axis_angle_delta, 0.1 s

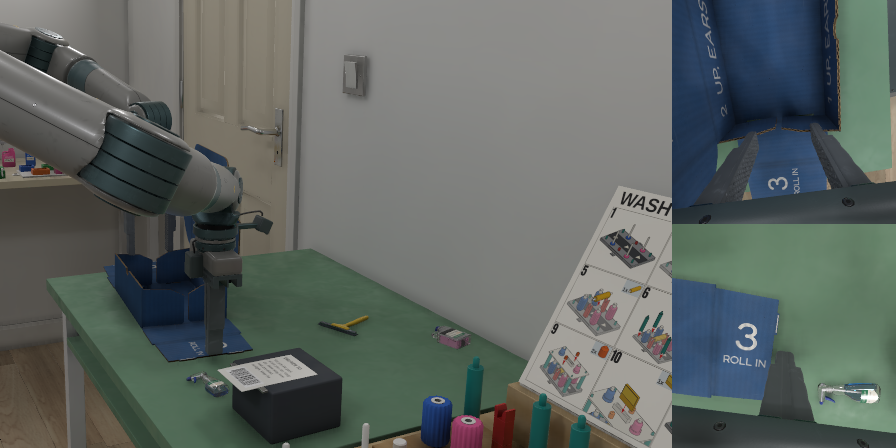R 549 -289 786, -1 0 -100, -12 -99 0, 0. L 590 120 844, 0 1 -100, -100 7 0, 67. Base. Camera 36 -1428 1298, 53 82 -24, 84 -53 4

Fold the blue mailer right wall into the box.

right position: 0.1 0.7 -1.6; rotation: -0.47 -0.63 0.62 0.1; gripper: 0.0
left position: 0.0 0.0 -0.6; rotation: 0.35 0.90 0.27 0.5; gripper: 6.7
base: 0.0 0.0 0.0
